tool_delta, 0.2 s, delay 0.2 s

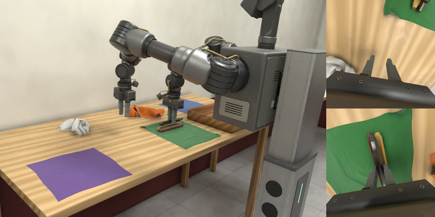R 79 496 1489, 0 100 0, -69 0 73, 19. L -158 439 1370, 0 100 1, 71 0 -70, 33. Base. Camera 1346, 2 28 96, 100 -7 0

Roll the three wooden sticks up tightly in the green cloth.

R500500508500500500495 L500500500 B500500500
